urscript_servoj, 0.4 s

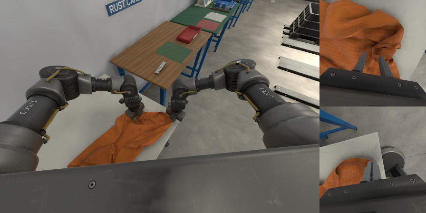R joints 74 17 -112 98 -66 -18 29, 436 -130 42, 0 -1 -100, -63 -78 1, 3. L joints 76 13 -109 92 -70 -17 36, 471 113 63, 4 4 -100, 73 -68 0, 36. Torso joints 852. Base. Head -5 58. Camera 119 -6 733, 53 -5 -85, -9 -100 0
servoj([1.2971, 0.2884, -1.9573, 1.7030, -1.1458, -0.3190, 0.5049]) # right
rq_move(249) # right
servoj([1.3239, 0.2271, -1.8956, 1.6092, -1.2286, -0.2973, 0.6312]) # left
rq_move(172) # left
set_torso([0.852])
set_base([0.000, 0.000, 0.0000])
set_head([-0.0876, 1.0126])

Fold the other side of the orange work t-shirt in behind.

servoj([1.2983, 0.2880, -1.9569, 1.7040, -1.1474, -0.3182, 0.5063]) # right
rq_move(246) # right
servoj([1.4014, 0.2227, -1.9192, 1.6462, -1.2271, -0.2283, 0.6105]) # left
